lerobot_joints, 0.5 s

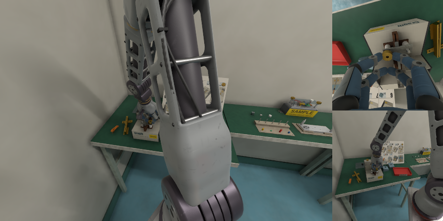R joints 25 20 129 -33 23 -16, 680 -243 927, 9 -27 -96, 94 34 -1, 18, tips 19 -17 146, 18 17 146, -18 6 142, -18 -6 142. Torso joints 403. Base. Head -50 37. Camera 270 123 1388, 51 -62 -60, -77 -64 0
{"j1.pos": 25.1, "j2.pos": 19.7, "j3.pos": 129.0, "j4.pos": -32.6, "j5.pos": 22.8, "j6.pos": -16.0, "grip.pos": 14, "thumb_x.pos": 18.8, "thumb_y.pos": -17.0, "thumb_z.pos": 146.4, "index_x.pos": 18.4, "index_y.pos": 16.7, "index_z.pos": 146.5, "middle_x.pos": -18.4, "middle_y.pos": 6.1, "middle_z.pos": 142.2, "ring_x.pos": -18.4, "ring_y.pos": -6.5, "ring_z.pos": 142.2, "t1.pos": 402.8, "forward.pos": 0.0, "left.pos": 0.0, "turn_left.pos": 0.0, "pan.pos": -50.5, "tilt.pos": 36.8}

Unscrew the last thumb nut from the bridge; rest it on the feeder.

{"j1.pos": 29.5, "j2.pos": 18.2, "j3.pos": 131.6, "j4.pos": -8.9, "j5.pos": 13.6, "j6.pos": -75.7, "grip.pos": 3, "thumb_x.pos": 18.5, "thumb_y.pos": -5.1, "thumb_z.pos": 142.0, "index_x.pos": 18.4, "index_y.pos": 0.0, "index_z.pos": 139.7, "middle_x.pos": -18.4, "middle_y.pos": 1.7, "middle_z.pos": 140.4, "ring_x.pos": -18.4, "ring_y.pos": -2.1, "ring_z.pos": 140.4, "t1.pos": 402.7, "forward.pos": -0.1, "left.pos": 0.2, "turn_left.pos": 0.0, "pan.pos": -50.4, "tilt.pos": 36.8}
